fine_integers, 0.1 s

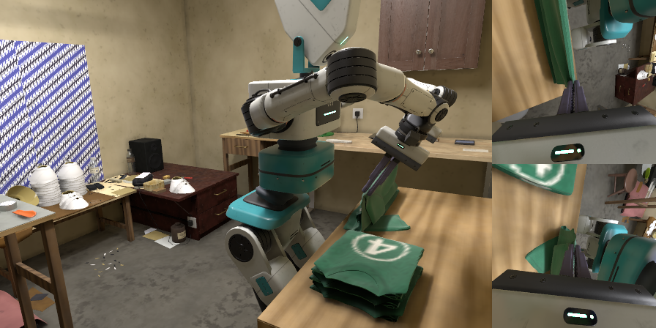R 298 -95 905, -50 -1 -87, -87 0 50, 4. L 296 286 906, -50 0 -87, -87 -1 50, 3. Base. Camera 516 -1007 1212, -55 80 -24, 83 55 -4
29759,-9462,90547,19274,-19213,-5116,393,29616,28572,90589,19374,-19153,-5153,348,0,0,0

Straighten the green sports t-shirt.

30686,-9456,89241,19189,-19105,-5290,385,30485,28575,89308,19209,-19155,-5336,362,-8,0,0
